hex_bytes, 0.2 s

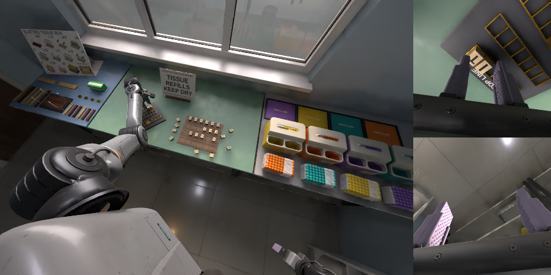R 346 765 -236, 0 100 0, -71 0 71, 94. L -416 787 599, -3 100 9, -36 7 -93, 36. Base. Head 45 66. Camera 1652, 0 91 41, 100 0 0

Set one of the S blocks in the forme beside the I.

8008008008008008000008627F07EE83D7D2C109E2800800800800800
